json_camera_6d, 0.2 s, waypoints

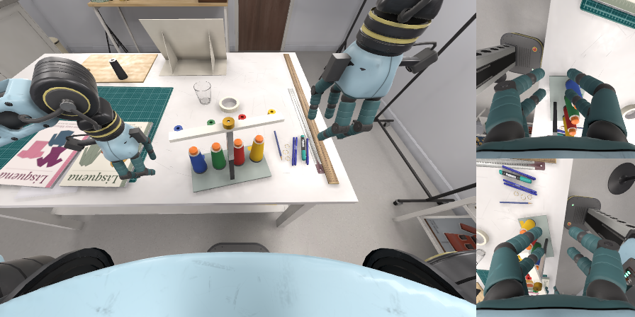R 173 -69 309, -1 53 85, 10 84 -53, 38, tips 19 -27 131, 19 27 131, -19 27 131, -19 -27 131. L -248 17 419, 1 53 85, -22 -82 52, 32, tips 19 24 131, 19 -24 131, -19 -24 131, -19 24 131. Base. Head 0 57. Camera 558, 0 -54 -84
{"right": {"position": [0.173, -0.069, 0.309], "rotation": [0.995, -0.081, 0.066, 0.104, 0.841, -0.530], "gripper": 0.038, "thumb": [0.019, -0.027, 0.131], "index": [0.019, 0.027, 0.131], "middle": [-0.019, 0.027, 0.131], "ring": [-0.019, -0.027, 0.131]}, "left": {"position": [-0.248, 0.017, 0.419], "rotation": [-0.975, 0.192, -0.114, -0.223, -0.823, 0.522], "gripper": 0.032, "thumb": [0.019, 0.024, 0.131], "index": [0.019, -0.024, 0.131], "middle": [-0.019, -0.024, 0.131], "ring": [-0.019, 0.024, 0.131]}, "base": [0.000, 0.000, 0.000], "head": [0.001, 1.000]}

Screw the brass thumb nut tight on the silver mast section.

{"right": {"position": [0.250, -0.012, 0.373], "rotation": [0.994, -0.089, 0.057, 0.105, 0.836, -0.538], "gripper": 0.039, "thumb": [0.019, -0.027, 0.132], "index": [0.019, 0.027, 0.131], "middle": [-0.019, 0.026, 0.131], "ring": [-0.019, -0.027, 0.131]}, "left": {"position": [-0.247, 0.017, 0.419], "rotation": [-0.975, 0.186, -0.121, -0.222, -0.824, 0.522], "gripper": 0.032, "thumb": [0.019, 0.024, 0.131], "index": [0.019, -0.024, 0.131], "middle": [-0.019, -0.023, 0.131], "ring": [-0.019, 0.024, 0.131]}, "base": [0.000, 0.000, 0.000], "head": [0.004, 0.999]}
